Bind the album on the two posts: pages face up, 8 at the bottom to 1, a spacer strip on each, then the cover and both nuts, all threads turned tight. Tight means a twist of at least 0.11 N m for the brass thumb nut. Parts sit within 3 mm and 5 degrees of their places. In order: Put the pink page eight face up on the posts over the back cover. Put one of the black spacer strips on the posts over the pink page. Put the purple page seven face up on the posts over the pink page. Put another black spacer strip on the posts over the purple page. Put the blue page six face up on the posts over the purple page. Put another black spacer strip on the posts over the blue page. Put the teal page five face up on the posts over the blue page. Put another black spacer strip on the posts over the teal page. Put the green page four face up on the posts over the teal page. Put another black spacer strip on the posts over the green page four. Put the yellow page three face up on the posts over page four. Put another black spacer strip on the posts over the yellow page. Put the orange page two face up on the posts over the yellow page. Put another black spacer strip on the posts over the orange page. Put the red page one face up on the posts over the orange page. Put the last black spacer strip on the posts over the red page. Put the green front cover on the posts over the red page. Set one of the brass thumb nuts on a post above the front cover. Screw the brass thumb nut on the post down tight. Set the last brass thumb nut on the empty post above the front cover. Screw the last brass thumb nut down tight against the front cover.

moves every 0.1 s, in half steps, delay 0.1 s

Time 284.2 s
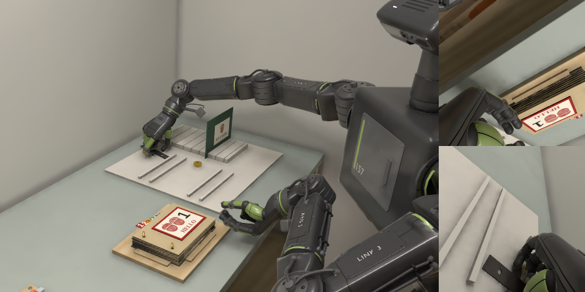C525 R465665584491599508433500426019t517523606i517571608m506543574r490540566l479539560e549599569 L519645474409501542494401489015t515468625i524439626m507438626r490460566l479461560e547629383

hold
Rt501505500i500495500
hold
hold
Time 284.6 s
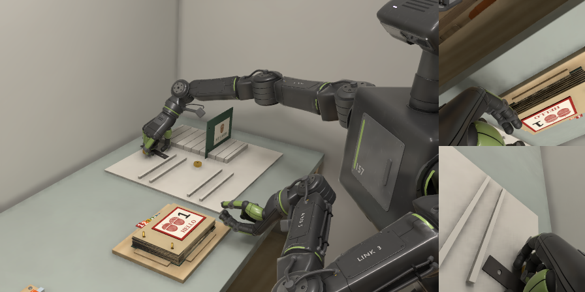C525 R465665584491599508433500426014t517527606i517567607m506543574r490540566l479539560e548599569 L519645474409501542494401489015t515468625i524439626m507438626r490460566l479461560e547629383

Ri500496500
Rt500501500i500496501
Rt500502500i500496501
Rt500503500i500496500
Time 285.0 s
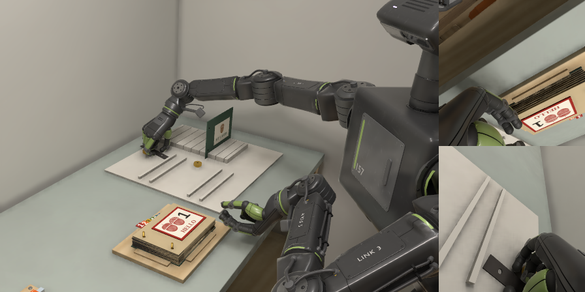C525 R465665584491599508433500426010t517529606i518564608m506543574r490540566l479539560e548599569 L519645473409501542494401489015t515468625i524439626m507438626r490460566l479461560e547629383

Rt500503500i501495500
Rt500503500i501495500
Rt500500499i500498499l500500499
R503500500t500503498i500496498m500500497r500500497l501500497
hold
Ri501496499m500500497r500500497l501500497
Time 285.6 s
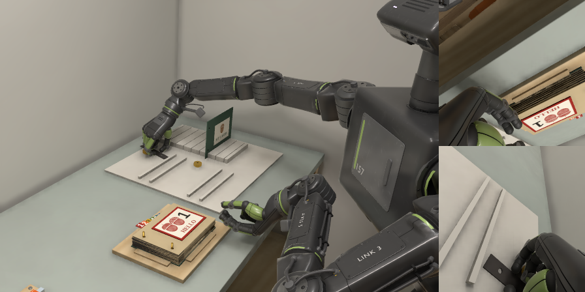C525 R465665584491599508433500426008t517530606i518563607m506543573r490540565l479539558e548599569 L519645474409501542494401489015t515468625i524439626m507438626r490460566l479461560e547629383

R504498498m500500497r500500497l500500497
Rm500500497
Rt500504498m500500497r500500497l500501498
hold
